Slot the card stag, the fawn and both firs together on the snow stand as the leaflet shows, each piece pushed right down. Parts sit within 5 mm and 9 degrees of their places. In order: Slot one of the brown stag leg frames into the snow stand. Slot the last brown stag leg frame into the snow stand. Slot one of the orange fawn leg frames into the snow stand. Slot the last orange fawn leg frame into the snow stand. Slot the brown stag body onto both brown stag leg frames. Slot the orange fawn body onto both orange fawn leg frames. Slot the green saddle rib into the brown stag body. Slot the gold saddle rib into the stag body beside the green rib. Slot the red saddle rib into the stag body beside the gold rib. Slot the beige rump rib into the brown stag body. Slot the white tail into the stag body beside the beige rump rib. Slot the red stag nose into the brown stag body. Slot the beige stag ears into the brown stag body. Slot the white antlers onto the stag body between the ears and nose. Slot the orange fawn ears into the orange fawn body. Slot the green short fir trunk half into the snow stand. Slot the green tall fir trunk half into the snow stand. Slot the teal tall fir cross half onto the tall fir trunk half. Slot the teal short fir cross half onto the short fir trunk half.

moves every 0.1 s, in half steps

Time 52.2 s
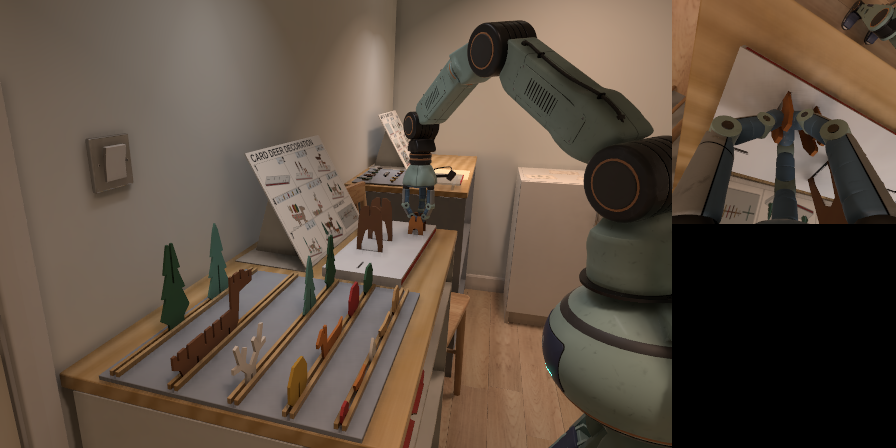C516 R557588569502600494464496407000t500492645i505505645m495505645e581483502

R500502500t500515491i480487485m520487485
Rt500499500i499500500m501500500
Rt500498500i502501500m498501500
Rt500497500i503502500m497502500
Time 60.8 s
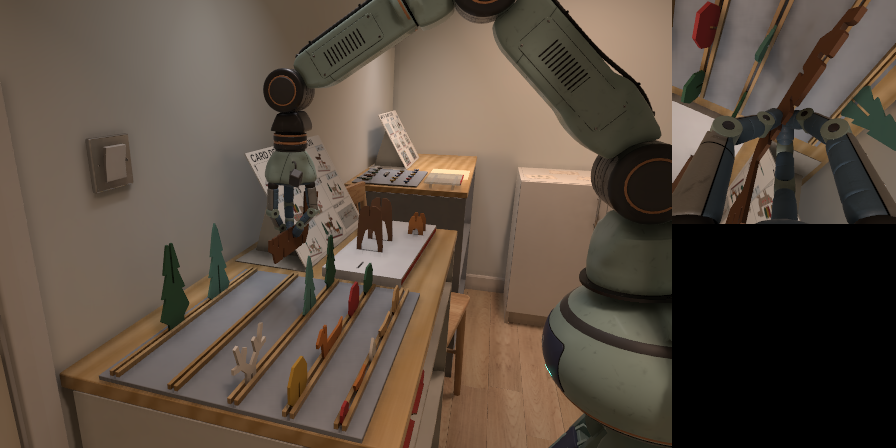C516 R481563468499600499406499533000t500491646i505504645m495504645e556463448

R554472592
R555476589502502499500
R555476589
R554476590
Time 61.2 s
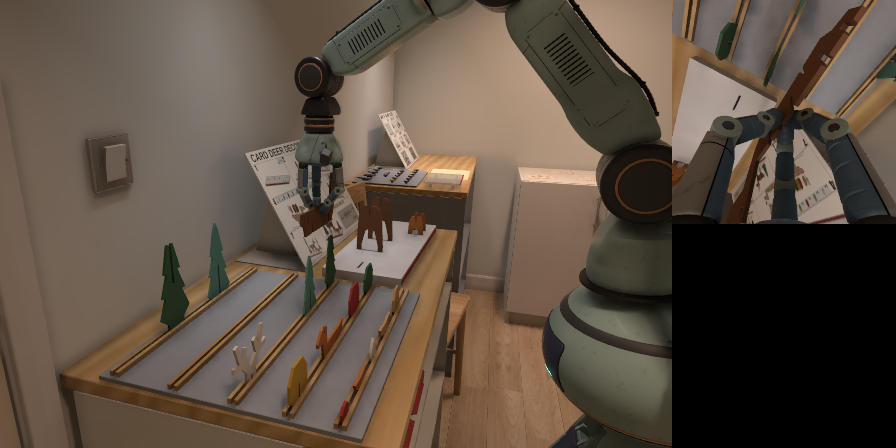C516 R493558488499600499406499534000t500491646i505504645m495504645e564459454

R554480592
R554482592
R555482589502502499500
R556484591
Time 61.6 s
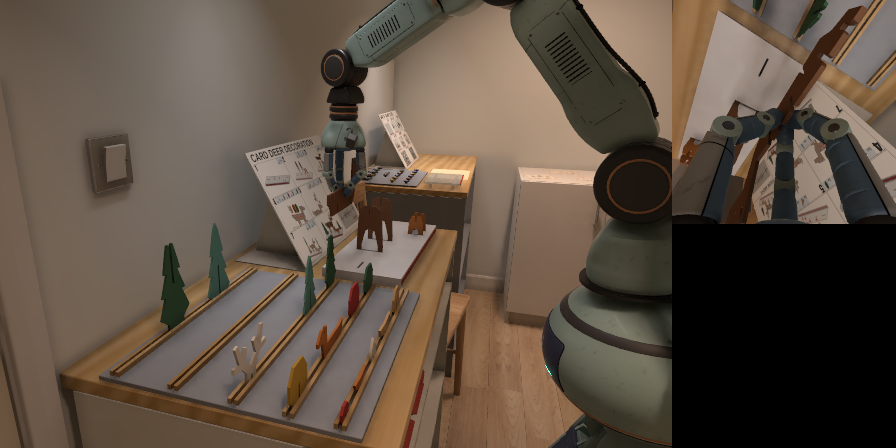C516 R505554508499600499406499534000t500491646i505504645m495504645e569457461

R557486593
R554492590
R554498590501502497500
R549506581
